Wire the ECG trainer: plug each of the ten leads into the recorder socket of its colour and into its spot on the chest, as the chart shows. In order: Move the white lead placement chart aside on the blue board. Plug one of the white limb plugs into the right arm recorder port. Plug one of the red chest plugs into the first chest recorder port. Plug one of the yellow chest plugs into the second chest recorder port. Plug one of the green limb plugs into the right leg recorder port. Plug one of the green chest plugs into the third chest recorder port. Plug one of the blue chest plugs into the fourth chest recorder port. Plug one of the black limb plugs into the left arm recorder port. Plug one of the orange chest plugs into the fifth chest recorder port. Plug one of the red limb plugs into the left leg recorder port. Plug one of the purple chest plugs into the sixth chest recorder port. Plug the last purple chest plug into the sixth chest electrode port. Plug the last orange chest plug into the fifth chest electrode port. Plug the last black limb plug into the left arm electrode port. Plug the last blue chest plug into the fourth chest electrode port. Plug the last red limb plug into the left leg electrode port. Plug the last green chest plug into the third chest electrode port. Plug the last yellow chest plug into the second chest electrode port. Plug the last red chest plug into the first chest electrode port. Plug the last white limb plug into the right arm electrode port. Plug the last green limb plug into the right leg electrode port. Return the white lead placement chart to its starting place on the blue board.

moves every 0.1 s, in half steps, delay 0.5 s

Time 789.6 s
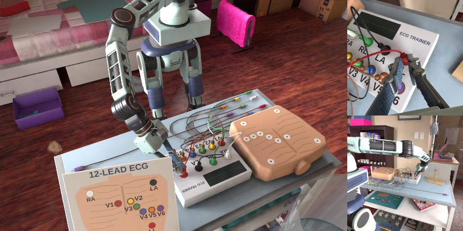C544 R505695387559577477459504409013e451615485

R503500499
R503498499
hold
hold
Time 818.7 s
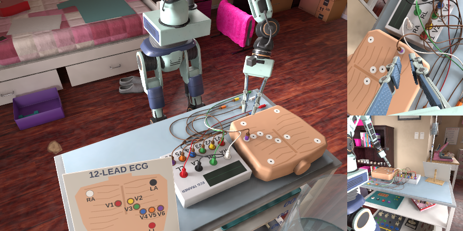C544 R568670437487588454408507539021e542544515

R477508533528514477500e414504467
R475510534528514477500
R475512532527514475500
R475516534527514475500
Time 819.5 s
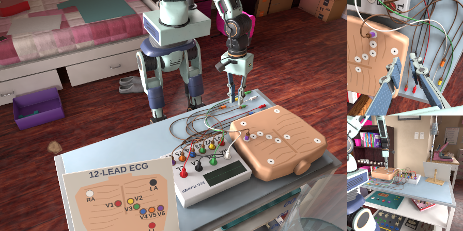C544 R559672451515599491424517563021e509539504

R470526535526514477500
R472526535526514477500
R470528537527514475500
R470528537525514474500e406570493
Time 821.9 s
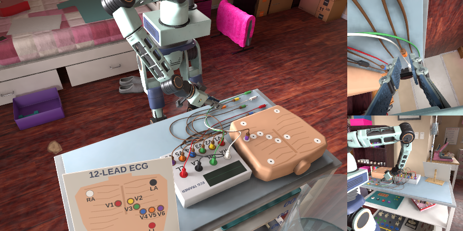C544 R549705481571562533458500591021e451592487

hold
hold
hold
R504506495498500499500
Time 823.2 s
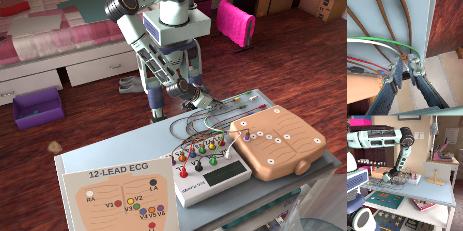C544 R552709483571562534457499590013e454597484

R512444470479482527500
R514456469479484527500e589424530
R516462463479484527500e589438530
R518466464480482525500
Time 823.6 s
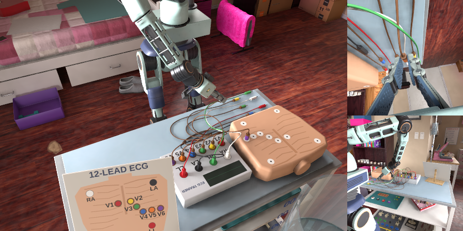C544 R551694481562573529452506587013e461573487

R518468464479482527500
R518468464477484526500
R520468462477484526500
R520472462477484526500
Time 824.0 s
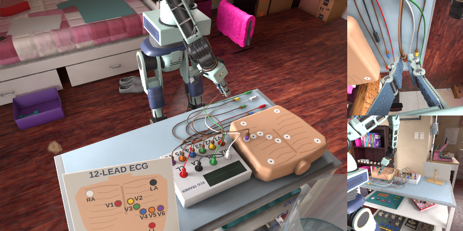C544 R553681475542588523440508579013e480552493

R522476459477482526500
R522476459475484526500
R523480459474484523500
R525484460472484523500
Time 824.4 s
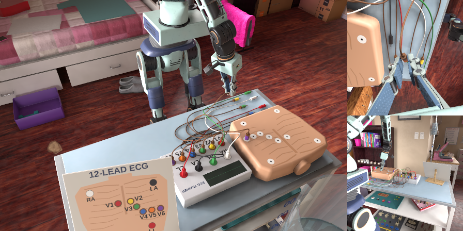C544 R557674467522597513428507569013e499542500

R527488456472484521500
R529492455471484520500
R529500455469486519500e559516512
R532504453467486517500e559520512
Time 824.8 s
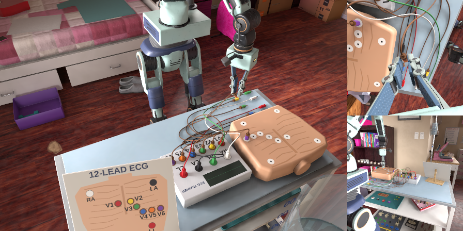C544 R562668458502600497419503559013e514538506

R533512450468484515500e567526513
R533522448469484513500
R530542446471486512500
R521560446474488511500
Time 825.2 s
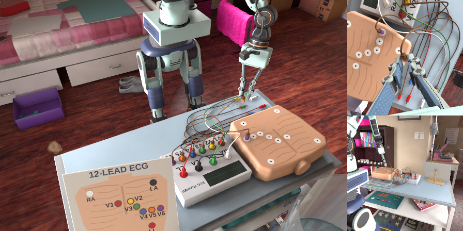C544 R567666449488597477412501548013e527539510

R509568457483492507500
R498558474
R493534487
hold
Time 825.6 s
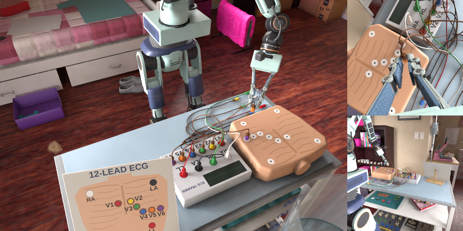C544 R574668438481586453407500538013e541545512

R497502501
R497502501500500500500
hold
hold
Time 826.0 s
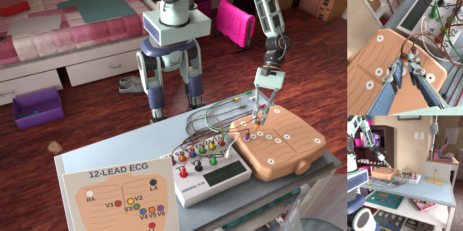C544 R577680429479578442405499532013e554557511

R497508501499500502500
R497518503501500503500
R497520501501500503500
R500514500
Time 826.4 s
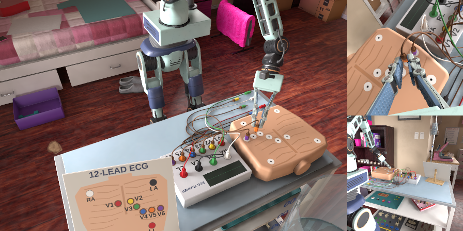C544 R577682428480579442405500532013e554558510

R500510500
R500510500
R500512500
R501510498
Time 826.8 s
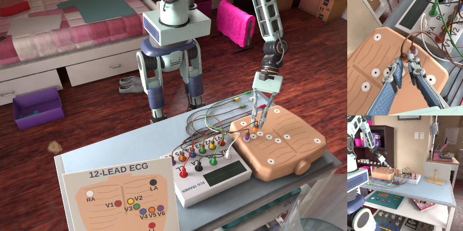C544 R576684429479579442405499532013e555559510

hold
R499504502
R499504502
hold
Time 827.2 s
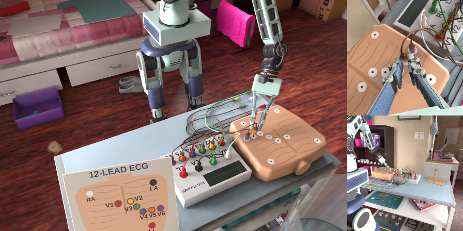C544 R576686429479579442405498532013e556561510

hold
R499514502
R501522504
R501528504
R501532504e503518490
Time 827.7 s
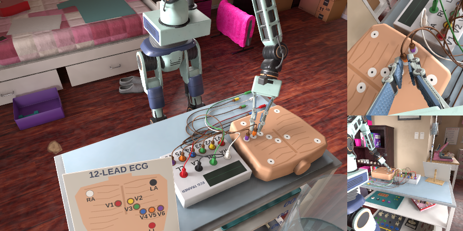C544 R576687428479578441405498532013e557562510

R501534504
R501532504
hold
hold
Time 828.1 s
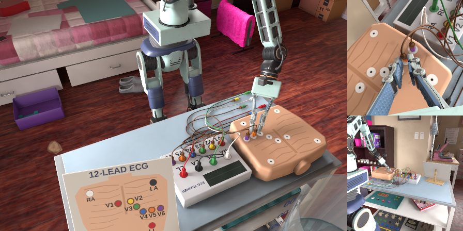C544 R576689428479578441405499532013e558563510

R501520504
R501510504
R501502504
R499496502
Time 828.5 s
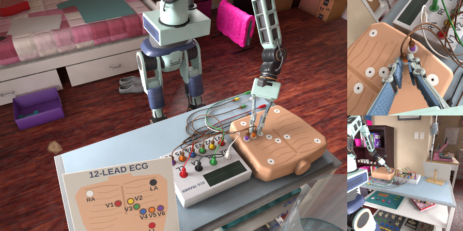C544 R576690428478577440405499533013e559565509

hold
hold
R501496503500500500510
R501496504500500500508
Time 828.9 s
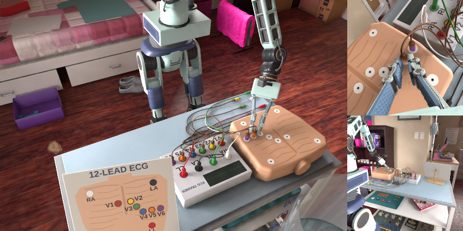C544 R576690428479578441405498532013e558565509

hold
R500500500
hold
hold
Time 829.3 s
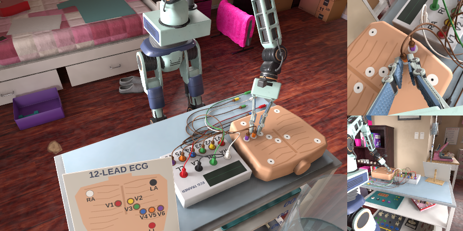C544 R576690428479579442405498532014e557564509

hold
R504476508
R505448516
R506422529504504495500
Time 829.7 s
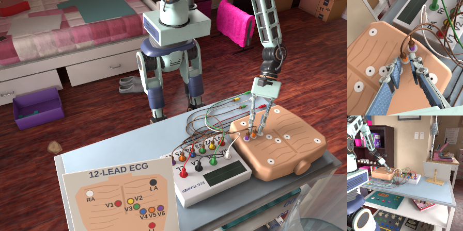C544 R576689429479579442405498532021e557563509

R502416534507508490500
R495434530514512483500
R488462524519516479500
R484486516522518476500
R483496515522518476500
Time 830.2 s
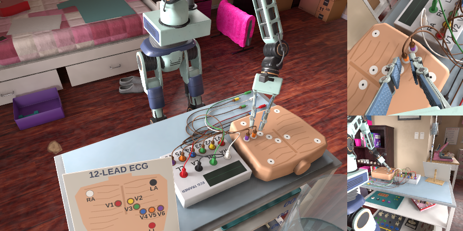C544 R577684430479578442405499532021e555559511

R483502515520518475500
R483502514521518473500
R483502514521516473500e429492467
R481502513522516476500
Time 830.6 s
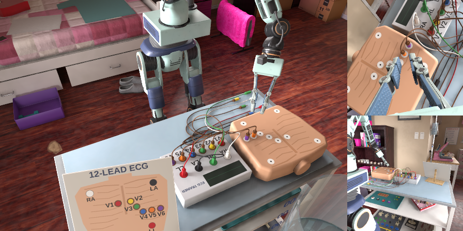C544 R576670437484585451408506540021e544546513

R481506513522518476500
R481508513521518473500
R481510515521516473500
R479510514520516475500
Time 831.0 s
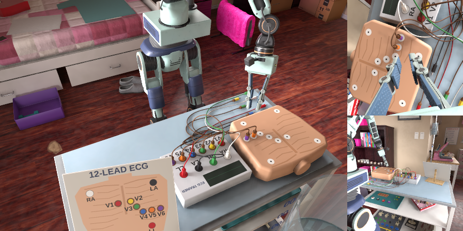C544 R573670440496594466417516553021e531542509

R479514514521518473500
R479516514521518473500
R477518514520516475500
R479518514522516476500
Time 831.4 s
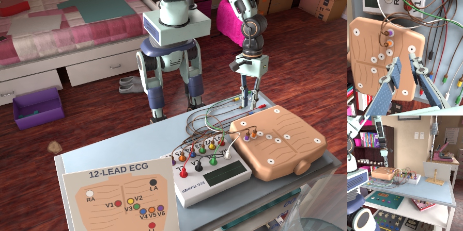C544 R569671443511598481428521567021e516542502

R477520514523516474500
R475522513521518473500
R474526515521518473500
R476526516521518473500e402568486
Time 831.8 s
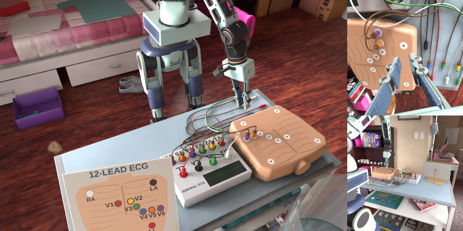C544 R565673446528596493442523579021e500545496

R475526513520516475500
R475526513520516475500
R476530516521518473500
R476538516521518473500
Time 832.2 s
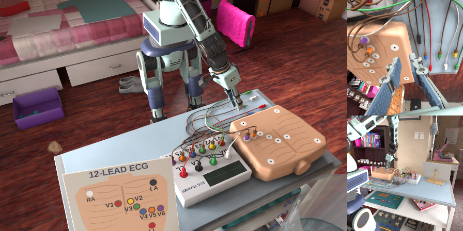C544 R560677449545589503457519588021e482554491

R483556515518516476500
R495574517515514480500
R503572516510508488500
R508556509
